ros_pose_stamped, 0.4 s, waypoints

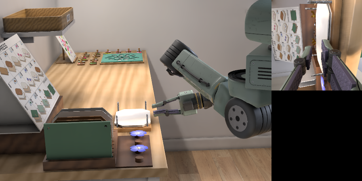R 677 -393 49, 88 43 -18, -17 -7 -98, 18. Base. Camera -13 1129 587, 44 -86 -27, -89 -45 -3
pose: {position: {x: 0.6766, y: -0.3931, z: 0.0491}, orientation: {x: -0.649, y: 0.411, z: -0.336, w: 0.545}}
gripper: {position: 0.0180}
base: {forward: 0.0000, left: 0.0000, turn_left: 0.000}

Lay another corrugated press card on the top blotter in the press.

pose: {position: {x: 0.7032, y: -0.3249, z: 0.0975}, orientation: {x: -0.614, y: 0.580, z: -0.292, w: 0.449}}
base: {forward: 0.0002, left: 0.0001, turn_left: 0.000}
